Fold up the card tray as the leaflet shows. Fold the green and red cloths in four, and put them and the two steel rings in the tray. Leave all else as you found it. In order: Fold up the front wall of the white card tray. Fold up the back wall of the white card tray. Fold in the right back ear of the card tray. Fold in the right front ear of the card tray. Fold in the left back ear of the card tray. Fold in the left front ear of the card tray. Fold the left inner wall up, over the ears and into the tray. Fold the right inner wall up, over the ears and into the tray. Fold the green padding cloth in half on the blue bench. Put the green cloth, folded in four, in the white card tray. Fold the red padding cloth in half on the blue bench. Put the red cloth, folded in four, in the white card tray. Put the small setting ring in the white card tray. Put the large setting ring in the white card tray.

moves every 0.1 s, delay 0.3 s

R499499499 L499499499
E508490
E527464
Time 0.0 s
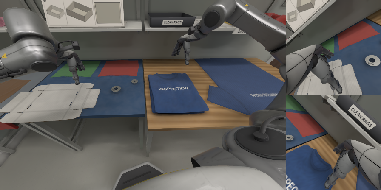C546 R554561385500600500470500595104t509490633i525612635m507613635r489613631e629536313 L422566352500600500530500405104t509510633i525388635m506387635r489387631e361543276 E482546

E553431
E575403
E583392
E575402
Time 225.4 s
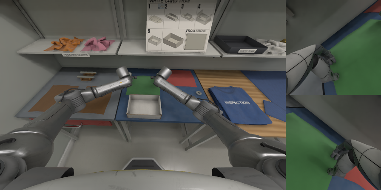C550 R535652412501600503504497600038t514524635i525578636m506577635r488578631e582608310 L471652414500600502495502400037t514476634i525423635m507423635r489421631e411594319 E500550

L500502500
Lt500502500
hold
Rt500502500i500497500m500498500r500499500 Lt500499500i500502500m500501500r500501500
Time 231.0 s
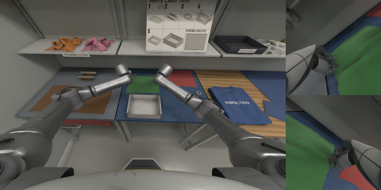C550 R535645412501600503504497600000t518548634i526557636m506553635r488555631e583607311 L471645413500600503495503400000t519450633i526443636m506452632r488445631e409592320 E500550

R501499499 Lt499504500
R500499500t500501500i500499500m500503501r500503501 Lt499506501i500501500m500492504r500498501
Rt497483503i502515503m501517504r500512503 L500500499t496521503i503485502m501475506r500488503
R498499500t494467503i502536503m501537504r500534503 Lt493540503i502462503m501455506r500466503
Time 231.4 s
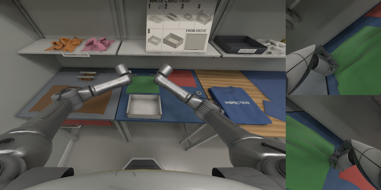C550 R535645411501600503504497600000t518546633i526557636m506553635r488555631e583607311 L471645413500600503495503400000t518451632i526442637m506452632r488445631e409592320 E500550

R498499500t493455500i500544500m500546500r500544500 Lt492547500i502455500m500457501r500456500
R498499501t494464497i499528498m500533497 L500499499i499472498m500473498
Ri497516497e498495504 Li496489497m500485497
R498499500t499492498i498507497m500506498r500507498 Lt499505499i497492497m500492498r500493498
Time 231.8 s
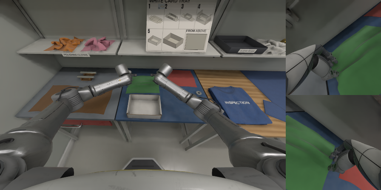C550 R534645412501600503504497600038t514525637i528580640m507579639r488577635e583607311 L471646413500600503495503400044t514479636i529418640m507419639r488423635e409592320 E500550

R499500500t500498500i498504498m500502499 L500499499i498492497
R498500500499500500500 Li500492497
R498499500 L499500500t500499500i500494497
R498499500
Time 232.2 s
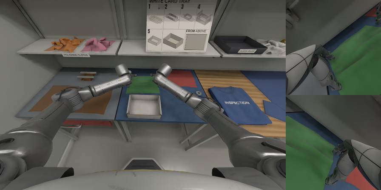C550 R533645412501600503504497600090t510497633i525604636m507604636r488604632e582606312 L471646413500600503495503400089t510504633i525401638m506396636r488397632e409593320 E500550

R498500500 L500499499i500497498
R498499501 Li500499499
R498499501 L500499499i500501500
hold
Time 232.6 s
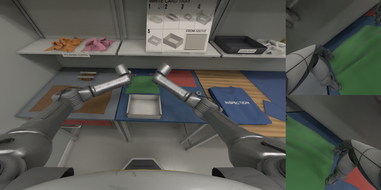C550 R533646413501600502504498600091t510497634i525604635m507604635r488605631e581605313 L471646413500600503495503400091t510503633i525395636m506395635r488395631e409593320 E500550

R499499500
R498499500 L500499499
R498499501
hold
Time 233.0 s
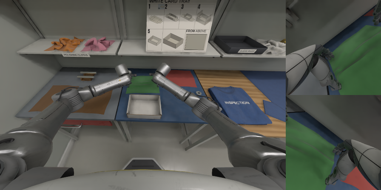C550 R532646414501600502504498600091t510497634i525604635m507604635r488605631e580605313 L471646413500600503495503400091t510503633i525396635m506395635r488395631e409593320 E500550

R499499500 L500500499499500500500
R498500500
R498499501
R499499500
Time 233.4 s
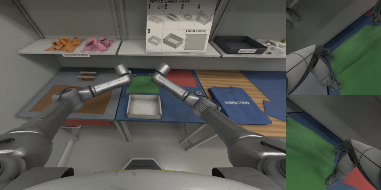C550 R532646414501600502504498600091t510497634i525604635m507604635r488605631e580605314 L471646413500600502495502400091t510503633i525396635m506395635r488395631e409593320 E500550

R499499500 L499499500
R498500500
hold
R498499500
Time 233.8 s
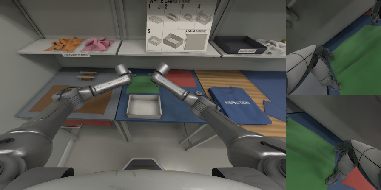C550 R531646415501600502504498600091t510497634i525604635m507604635r488605631e579604314 L471647413500600502495502400091t510503633i525396635m506395635r488395631e410592320 E500550

R498499501
hold
hold
hold
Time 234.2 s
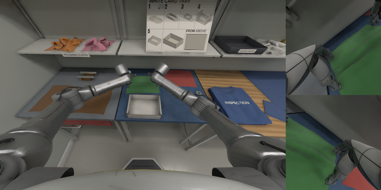C550 R530646416501600502504498600091t510497634i525604635m507604635r488605631e578604314 L470647414500600502495502400091t510503633i525396635m506395635r488395631e410592320 E500550

R500504499 L500504499
R500508499 L500509499
R500510499 L500511499
R501509499 L500510498
R501508498 L500507498
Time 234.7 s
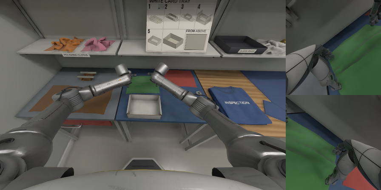C550 R530647416501600502504498600091t510497634i525604635m507604635r488605631e577604315 L470647414500600502495502400091t510503633i525396635m506395635r488395631e410593320 E500550

R500506498500500500500 L500505499
R500503499 L500503499
R500501499 L500502499
R500500499
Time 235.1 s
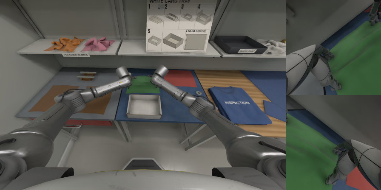C550 R530652416501600502504498600091t510497634i525604635m507604635r488605631e576606314 L470652413500600502495502400091t510503633i525396635m506395635r488395631e411595319 E500550

hold
Lt500499501
hold
Rt500501500i500498500m500498500r500498500 Lt501496500i500501500m500502500r500501500
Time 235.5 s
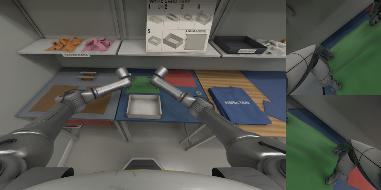C550 R530653416501600502504498600091t510497634i525604635m507604635r488605631e576606314 L470653414500600502495502400091t510503633i525396635m506395635r488395631e411595319 E500550

Rt501504500i500494500m500494500r500495500 Lt501493500i500505500m500506500r500505500
Rt501508500i500491500m500491500r500491500 Lt502490500i500508500m500509500r500508500
Rt502511500i500490500m500489500r500490500 Lt502489500i500510500m500511500r500510500
Rt502511500i500489500m500489500r500489500 Lt502488500i500511500m500511500r500511500
Rt502511500i500489500m500489500r500489500 Lt502488500i500511500m500511500r500511500
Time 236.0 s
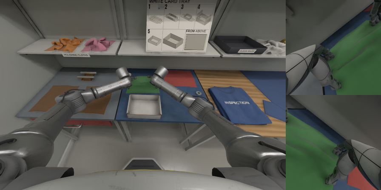C550 R530653416501600501504498600088t510498634i525602635m507603635r488603631e576606314 L470653414500600502495502400087t510500634i525397636m506397635r488397631e412595319 E500550

Rt502512500i500495500m500494500r500494500 Lt500499500i500501500m500502500r500506500
Ri500495500m500495500r500495500 Lt501487500i499506500m500503500r500505500
Rt501504500m500496500r500496500 Lt502474497i499513499m500507499r500504500
Rt501503500 Lt503465493i499519497m500510498
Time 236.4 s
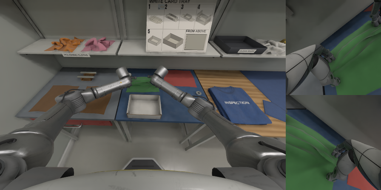C550 R530653416501600501504499600060t512510634i524587635m507588635r488588631e576606314 L470653414500600501495501400060t512488634i525412636m506412635r488412631e412595319 E500550

Rt500506500i500497500m500499500r500496500 Lt502469492i499518496m500512498r500505500
Rt501518498i500490499m500496500r500495500 Lt500486496i500511498m500510499r500507500
Rt502528494i499485497m500493498r500495500 Lt498503502i500503500r500509500
Rt501520496i499488498m500493499r500495500 Lt497510505i501499502m500504501r500510500
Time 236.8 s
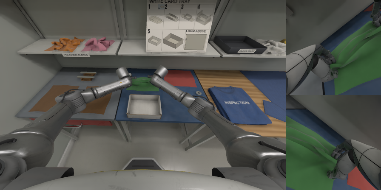C550 R530653416501600501504499600051t513516634i524583635m507583635r488584631e576606314 L470653414500600501495501400022t517461630i524426634m506420634r488416631e412595319 E500550

Rt500507499m500494500r500493500 Lt497510504m500502501r500509500
Rt498496502i500499501r500493500 Lt498507503i501498502
Rt498494503m500497501r500494500 Lm500502501r500505500
Rt498494502i501501501r500495500 Lt499504501
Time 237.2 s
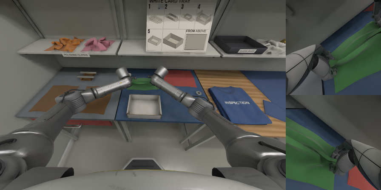C550 R530653416501600501504499600017t517540630i524570633m507577634r489577631e576606314 L470653414500600502495502400014t517460631i524432633m506427634r488427632e411596319 E500550

Rt499496501m500498500r500496500 Lr500503500
Rt499497501r500497500 Lt499503501
Rt499497501r500498500 Lt499503501
Rt499497501i500500501m500500501
